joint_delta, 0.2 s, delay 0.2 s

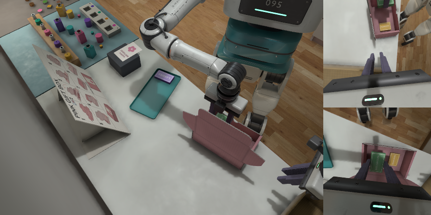R joints 81 21 -85 97 -99 92 -89, 441 -49 103, 1 0 -100, 27 96 0, 51. L joints 88 28 -84 51 -74 92 -81, 583 185 157, -13 -32 -94, -96 27 4, 21. Torso joints 352. Base. Camera 932 -30 910, -49 -25 -84, -39 92 -5

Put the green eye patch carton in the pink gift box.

R460498470483459458487498 B500500500
